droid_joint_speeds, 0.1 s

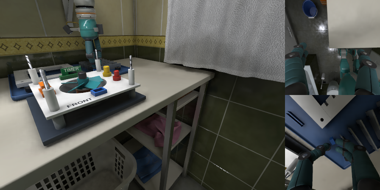R joints 104 54 -65 66 81 -90 70, 659 -242 790, 5 -5 -100, 81 -58 7, 15, tips 0 -16 145, 12 16 147, -12 15 146. L joints 76 82 -18 131 -76 111 -21, 382 269 904, 0 0 -100, 0 -100 0, 126, tips 0 75 145, 12 -74 147, -12 -74 147. Torso joints 345. Base. Head -40 26. Camera 160 -59 897, 69 -58 -44, -64 -77 0

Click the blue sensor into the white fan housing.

[-0.08, -0.04, -0.01, -0.02, -0.04, 0.07, 0.08, 0.88, 0.000, 0.000, 0.000, 0.000, 0.000, 0.000, 0.000, 0.000, 0.000, 0.00, 0.00, 0.00, 0.00, 0.00, 0.00, 0.00, 0.00, 0.000, 0.000, 0.000, 0.000, 0.000, 0.000, 0.000, 0.000, 0.000, 0.000, 0.000, 0.000, 0.00, 0.00, 0.00]
